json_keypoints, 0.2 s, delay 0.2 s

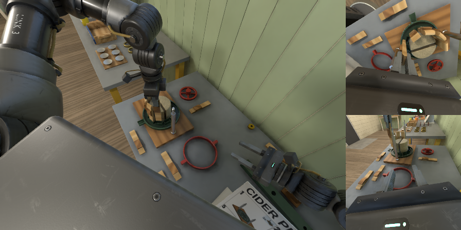R 397 -83 182, 26 92 -29, 96 -23 15, 46. L 418 274 227, -2 -2 -100, 92 40 -3, 11. Base. Camera 113 34 684, 50 27 -82, 47 -88 0
{"right": {"points": [365.5, -193.3, 216.3, 365.2, -75.4, 176.4, 428.7, -90.3, 186.6]}, "left": {"points": [421.3, 276.9, 346.8, 432.5, 280.5, 226.4, 404.3, 268.3, 227.4]}, "base": [0.0, 0.0, 0.000]}

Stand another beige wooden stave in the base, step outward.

{"right": {"points": [365.9, -193.3, 216.2, 365.7, -75.4, 176.3, 429.2, -90.3, 186.5]}, "left": {"points": [431.4, 281.5, 313.4, 440.5, 285.5, 193.4, 422.0, 278.0, 193.4]}}
